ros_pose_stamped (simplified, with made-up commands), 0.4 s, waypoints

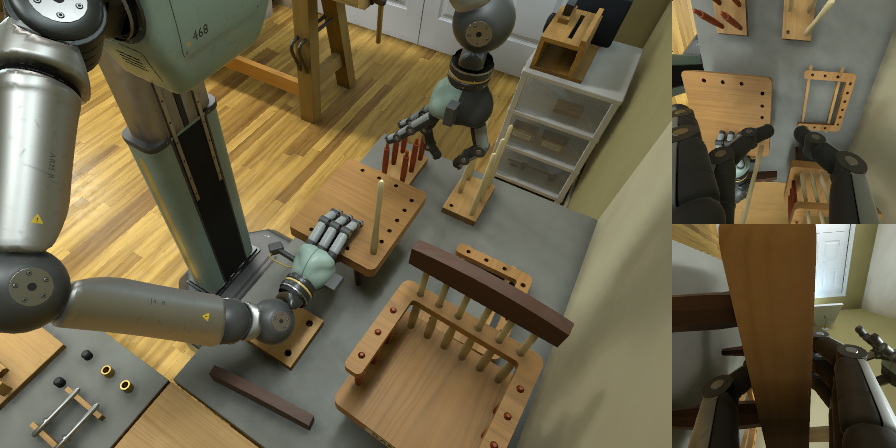R 428 -67 133, 1 100 1, -1 -1 100, 20, tips 0 -19 144, 23 19 146, 0 18 146, -23 18 146. L 555 46 296, 0 0 -100, 100 -1 0, 21, tips 0 20 145, 23 -99 133, 0 -19 146, -23 -99 133. Base. Camera 694 -522 823, -33 52 -79, 84 54 0
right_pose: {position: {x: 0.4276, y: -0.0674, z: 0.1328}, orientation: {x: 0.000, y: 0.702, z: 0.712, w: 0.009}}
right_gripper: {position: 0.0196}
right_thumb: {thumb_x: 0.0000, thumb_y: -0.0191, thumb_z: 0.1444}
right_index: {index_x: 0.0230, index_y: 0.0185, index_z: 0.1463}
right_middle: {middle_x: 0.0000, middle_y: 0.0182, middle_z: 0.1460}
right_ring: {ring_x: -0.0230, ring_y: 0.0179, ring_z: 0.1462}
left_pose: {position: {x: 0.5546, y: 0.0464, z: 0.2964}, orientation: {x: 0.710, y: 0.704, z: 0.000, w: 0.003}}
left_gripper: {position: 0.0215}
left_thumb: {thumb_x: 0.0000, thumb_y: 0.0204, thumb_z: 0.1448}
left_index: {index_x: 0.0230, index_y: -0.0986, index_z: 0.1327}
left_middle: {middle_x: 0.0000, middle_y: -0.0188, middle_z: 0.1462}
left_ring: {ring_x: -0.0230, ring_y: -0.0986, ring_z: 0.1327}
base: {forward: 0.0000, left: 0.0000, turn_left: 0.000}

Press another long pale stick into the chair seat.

right_pose: {position: {x: 0.4262, y: -0.0685, z: 0.1264}, orientation: {x: 0.003, y: 0.707, z: 0.707, w: 0.007}}
right_gripper: {position: 0.0048}
right_thumb: {thumb_x: 0.0000, thumb_y: 0.0080, thumb_z: 0.1314}
right_index: {index_x: 0.0230, index_y: -0.0014, index_z: 0.1383}
right_middle: {middle_x: 0.0000, middle_y: -0.0017, middle_z: 0.1372}
right_ring: {ring_x: -0.0230, ring_y: -0.0025, ring_z: 0.1379}
left_pose: {position: {x: 0.5909, y: 0.1461, z: 0.2577}, orientation: {x: 0.710, y: 0.704, z: 0.001, w: 0.002}}
left_gripper: {position: 0.0220}
left_thumb: {thumb_x: 0.0000, thumb_y: 0.0210, thumb_z: 0.1444}
left_index: {index_x: 0.0230, index_y: -0.1030, index_z: 0.1282}
left_ring: {ring_x: -0.0230, ring_y: -0.1030, ring_z: 0.1282}
